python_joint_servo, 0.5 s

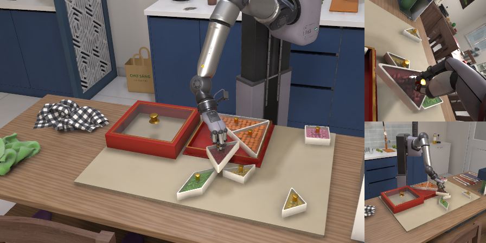R joints 158 57 -64 87 -103 36 53, 287 -605 110, 8 -2 -100, 96 -26 9, 6, tips 12 27 105, 20 45 106, 5 47 105, -8 36 47. Torso joints 800. Base. Camera 1122 -1307 852, -71 48 -51, 59 81 -6
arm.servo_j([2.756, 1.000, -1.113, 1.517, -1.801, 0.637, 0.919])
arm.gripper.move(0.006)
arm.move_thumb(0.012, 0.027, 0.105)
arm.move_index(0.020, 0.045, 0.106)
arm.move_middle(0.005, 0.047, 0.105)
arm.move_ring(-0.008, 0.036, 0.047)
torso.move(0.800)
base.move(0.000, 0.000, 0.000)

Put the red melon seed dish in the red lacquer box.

arm.servo_j([2.630, 1.095, -1.285, 1.344, -2.059, 1.197, 0.637])
arm.gripper.move(0.000)
arm.move_thumb(0.013, 0.039, 0.101)
arm.move_index(0.018, 0.038, 0.104)
arm.move_middle(0.004, 0.042, 0.103)
